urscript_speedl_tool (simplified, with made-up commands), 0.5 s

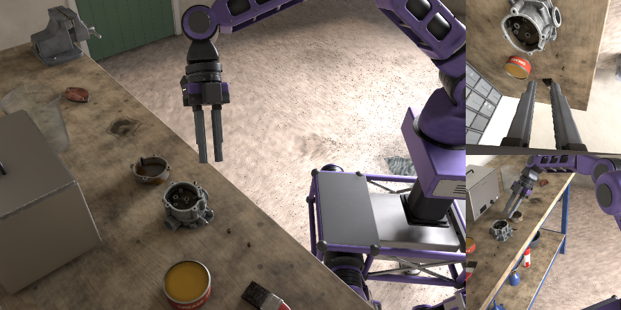R -44 501 538, 7 77 -64, 91 22 37, 20. Camera 1548, 0 68 73, 100 0 0

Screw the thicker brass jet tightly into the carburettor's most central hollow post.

speedl(in_tool([0.031, -0.035, 0.023, -0.05, 0.87, -1.59]), a=5)
rq_move(193)
